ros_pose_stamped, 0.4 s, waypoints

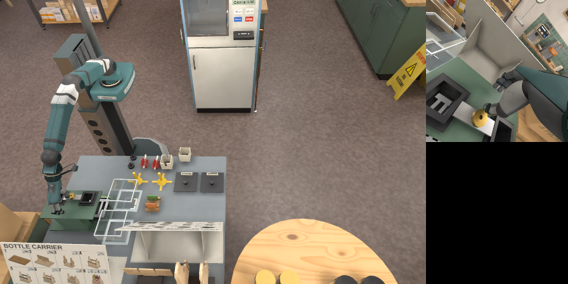R 81 -769 942, -1 0 -100, 2 -100 0, 44, tips 20 22 124, 23 81 126, 6 80 125. Base. Camera 874 -1287 2067, -11 64 -76, 99 11 -5
pose: {position: {x: 0.0807, y: -0.7692, z: 0.9423}, orientation: {x: -1.000, y: -0.011, z: 0.006, w: 0.002}}
gripper: {position: 0.0440}
thumb: {thumb_x: 0.0197, thumb_y: 0.0215, thumb_z: 0.1240}
index: {index_x: 0.0234, index_y: 0.0807, index_z: 0.1256}
middle: {middle_x: 0.0061, middle_y: 0.0804, middle_z: 0.1253}
base: {forward: 0.0000, left: 0.0000, turn_left: 0.000}

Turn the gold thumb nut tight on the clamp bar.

pose: {position: {x: 0.0757, y: -0.7413, z: 0.9402}, orientation: {x: -1.000, y: -0.013, z: 0.010, w: 0.002}}
gripper: {position: 0.0543}
thumb: {thumb_x: 0.0108, thumb_y: 0.0109, thumb_z: 0.1242}
index: {index_x: 0.0243, index_y: 0.0815, index_z: 0.1254}
middle: {middle_x: 0.0060, middle_y: 0.0809, middle_z: 0.1252}
base: {forward: -0.0001, left: 0.0000, turn_left: -0.001}
